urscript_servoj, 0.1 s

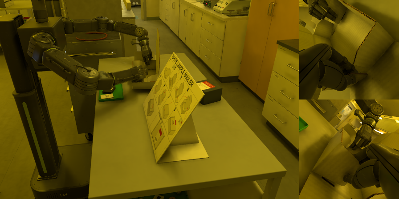R joints 66 48 -82 91 134 -34 -76, 542 -78 35, 17 45 -88, 15 87 47, 0, tips 9 37 103, 19 44 104, 6 48 104, -8 36 47, -18 35 43. L joints 84 36 -92 71 113 -58 -76, 612 141 45, 26 6 -96, 11 99 10, 0, tips 10 -34 103, 20 -42 105, 5 -45 105, -8 -36 47, -18 -35 42. Torso joints 694. Base. Camera 404 -1365 621, 12 86 -49, 99 -15 -2
servoj([1.1432, 0.8355, -1.4276, 1.5800, 2.3384, -0.5936, -1.3198]) # right
rq_move(255) # right
set_thumb([0.009, 0.037, 0.103]) # right
set_index([0.019, 0.044, 0.104]) # right
set_middle([0.006, 0.048, 0.104]) # right
set_ring([-0.008, 0.036, 0.047]) # right
set_little([-0.018, 0.035, 0.043]) # right
servoj([1.4698, 0.6244, -1.6141, 1.2332, 1.9689, -1.0166, -1.3213]) # left
rq_move(255) # left
set_thumb([0.010, -0.034, 0.103]) # left
set_index([0.020, -0.042, 0.105]) # left
set_middle([0.005, -0.045, 0.105]) # left
set_ring([-0.008, -0.036, 0.047]) # left
set_little([-0.018, -0.035, 0.042]) # left
set_torso([0.694])
set_base([0.000, 0.000, 0.0000])

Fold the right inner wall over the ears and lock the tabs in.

servoj([1.1139, 0.8502, -1.4199, 1.6195, 2.3439, -0.5472, -1.3248]) # right
set_thumb([0.021, 0.071, 0.081]) # right
set_index([0.015, 0.022, 0.091]) # right
set_middle([0.003, 0.026, 0.088]) # right
set_ring([-0.009, 0.035, 0.047]) # right
servoj([1.4611, 0.6101, -1.6055, 1.1901, 1.9836, -1.0481, -1.3739]) # left
rq_move(254) # left
set_thumb([0.018, -0.073, 0.076]) # left
set_index([0.012, -0.019, 0.091]) # left
set_middle([0.004, -0.030, 0.096]) # left
set_ring([-0.008, -0.035, 0.048]) # left
set_base([0.000, 0.000, -0.0001])
